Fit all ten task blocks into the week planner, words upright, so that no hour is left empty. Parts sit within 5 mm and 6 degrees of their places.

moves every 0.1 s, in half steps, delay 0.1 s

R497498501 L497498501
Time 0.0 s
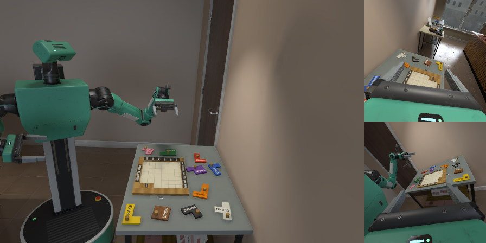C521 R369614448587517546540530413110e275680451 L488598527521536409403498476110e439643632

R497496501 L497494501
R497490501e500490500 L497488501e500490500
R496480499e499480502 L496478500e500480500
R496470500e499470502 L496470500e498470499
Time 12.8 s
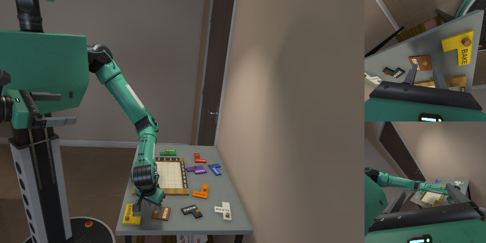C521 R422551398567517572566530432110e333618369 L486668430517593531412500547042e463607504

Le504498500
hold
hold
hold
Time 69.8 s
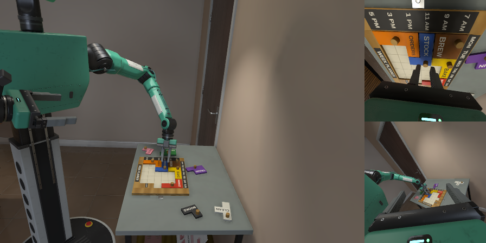C521 R423551398567517572566530432110e333618369 L490666521498593463600499492025e444559599

Le437566496
L499498497e438568490
Le438570483
L499498497e440570478
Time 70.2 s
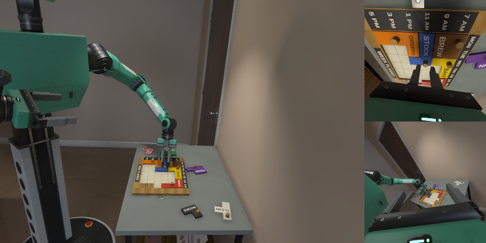C521 R423551398567517572566530432110e333618369 L490666521498593463600499492025e431573598

Le442568472
Le444566466
L499498504499498497517e448562463
L499498521498486499500e448538479
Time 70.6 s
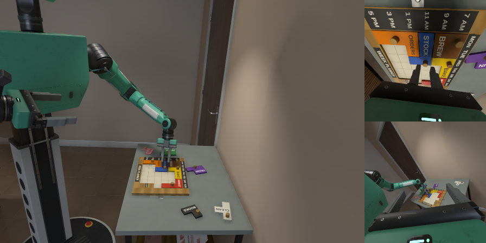C521 R423551398567517572566530432110e333618369 L490666521498593463600499492025e418587593

L499498542500472500500e452510497
L499496555500464500500e453498506
L498496557500464500500e453498506
L497496559500464500500
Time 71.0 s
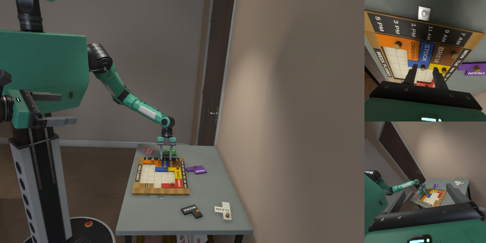C521 R423551398567517572566530432110e333618369 L490666529504593463600499509042e407592591

L499496559500462500500
L499498559500462500500
L500498558500462500500
L499496559500464500500
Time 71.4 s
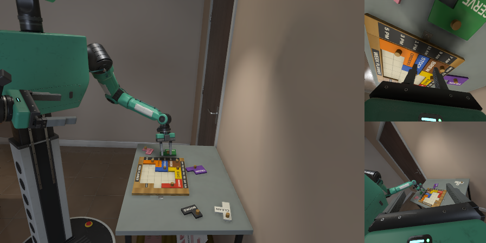C521 R423551398567517572566530432110e333618369 L490666541514593465593500536042e397591591

L499496559500464500500
L499496559498462499500
L500498558498462499500
L497500559500464500500
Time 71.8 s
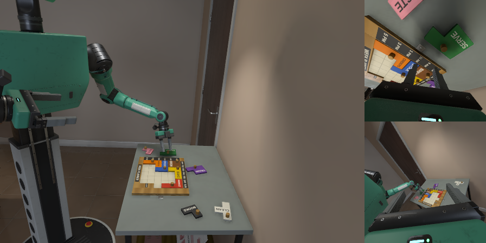C521 R423551398567517572566530432110e333618369 L490665554523592469580500560042e389591590

L499502555500466500500
L498512546500472500500
L498520533501480498500
L497520518501488498500
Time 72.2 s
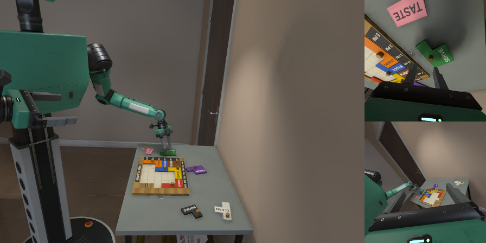C521 R423551398567517572566530432110e333618369 L490667565530592475563501577042e384593588

L497512507
L499504502500498500500
hold
hold
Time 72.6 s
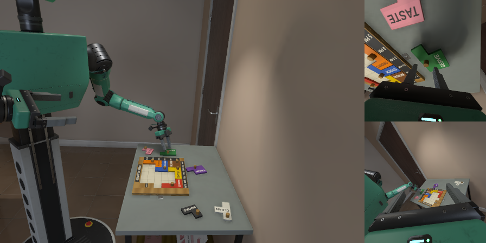C521 R423551398567517572566530432110e333618369 L490670568532592476559501581042e383594586

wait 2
L498502499
L500508500
L503518499
L505524498
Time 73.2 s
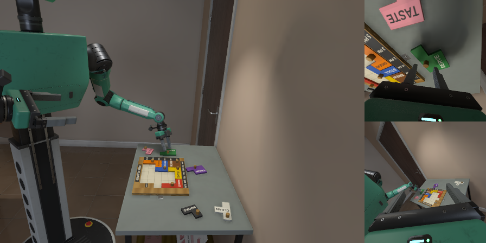C521 R423551398567517572566530432110e333618369 L490671568531592476559501581042e383595586

L506520496503500499500
L503512499
hold
L498500499
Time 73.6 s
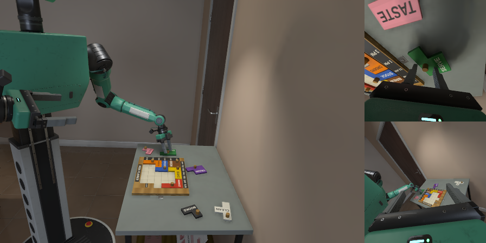C521 R423551398567517572566530432110e333618369 L492676568532592477559500581042e385597585

L498498499500500500460
L498498499500500500460
L498498499500500500460
hold
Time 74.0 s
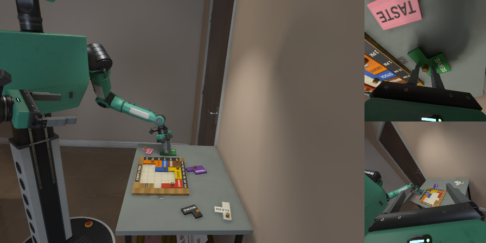C521 R423551398567517572566530432110e333618369 L492676568532592477559500581019e385597584

L497496501e498504495
L497484501
L498470499
L497454497
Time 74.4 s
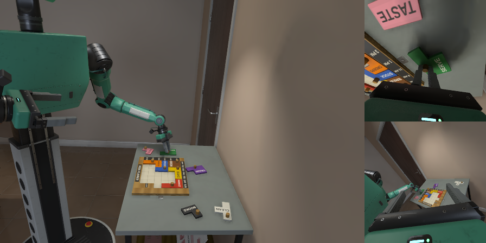C521 R423551398567517572566530432110e333618369 L492675568531592477559500581015e385597584

L498444495500498500500
L500454487498492499500
L503474475498484499500
L506488462500474500500
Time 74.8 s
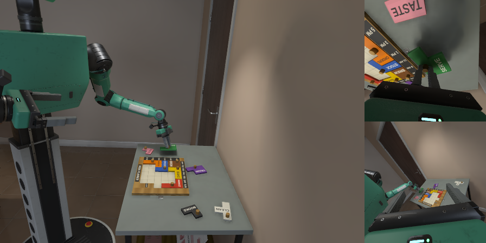C521 R423551398567517572566530432110e333618369 L492665566532592478556500583015e383594586

L506494449500468500500
L506498443501464498500
L507498441501462498500
L506496443500462500500
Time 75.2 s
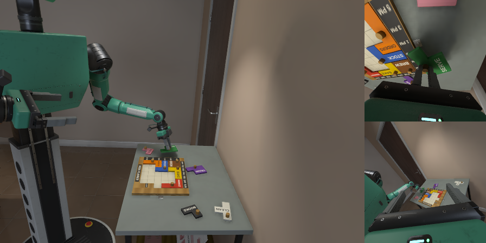C521 R423551398567517572566530432110e333618369 L494664556536592485537500593015e382602578

L506496443498464499500
L506498443498462499500
L506498443500462500500
L506496443500462500500
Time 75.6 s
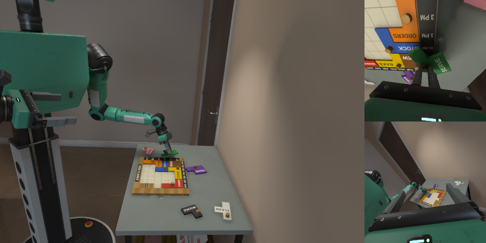C521 R423551398567517572566530432110e333618369 L495664544539592496510501600015e382613563

L506498443500462500500
L506498443500464500500
L506498443500464500500
L505496442501462498500
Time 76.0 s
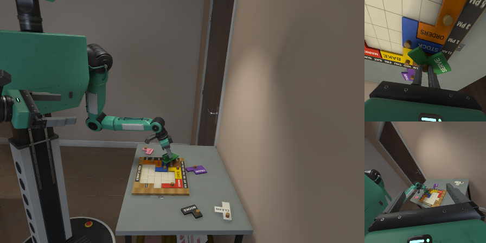C521 R423551398567517572566530432110e333618369 L497664532539592507482501598015e384621545

L505498442501462498500
L504498444498462499500
L504498444498462499500
L505496442500462500500
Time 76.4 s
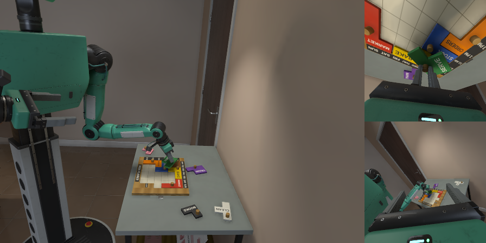C521 R423551398567517572566530432110e333618369 L498664520536592517455501589015e387626526

L504498444500464500500
L505498446500464500500
L504498448500466500500
L502500456500472500500
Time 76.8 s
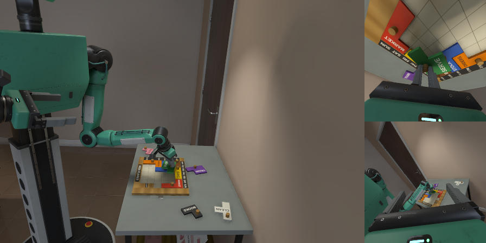C521 R423551398567517572566530432110e333618369 L500664508530592526432501574015e391627507

L501506468500478500500e516498474
L500516483500488500500e514502509
L500524494500496500500e508502518
L500522500e502502511
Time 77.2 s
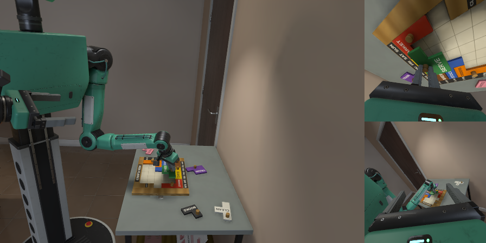C521 R422551398567517572566530432110e333618369 L500666500526592531421501562015e395627501

L497516501498500499500
hold
hold
L500498500
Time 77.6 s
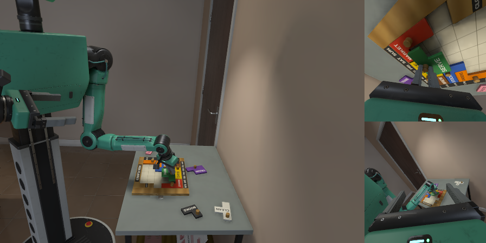C521 R422551398567517572566530432110e333618369 L500669500526592531421502561015e395627502

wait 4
L499498502
hold
hold
L499502504502498501500
L498506506
L496508505501498503500
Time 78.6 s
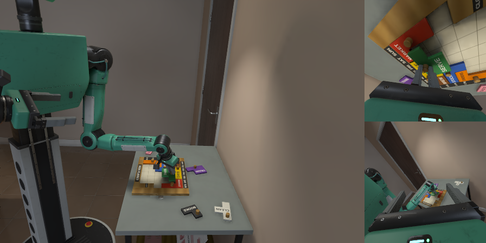C521 R422551398567517572566530432110e333618369 L500670500525592531421501561015e395627502

L497510503
L499508502
L499508502
L499506502
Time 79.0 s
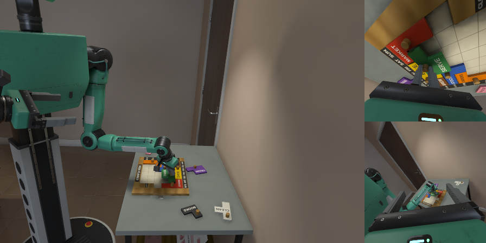C521 R422551398567517572566530432110e333618369 L500672501524592532420500560015e395627502

L501506503
L502506505500502500500
L502504505
L502504505500500500510
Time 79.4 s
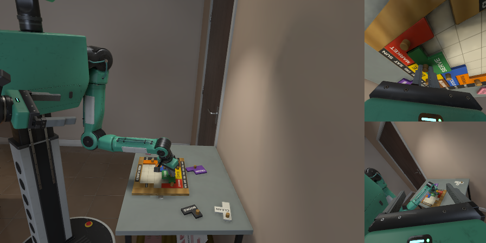C521 R422551398567517572566530432110e333618369 L500674501524592532421500561015e396627503

hold
hold
hold
hold
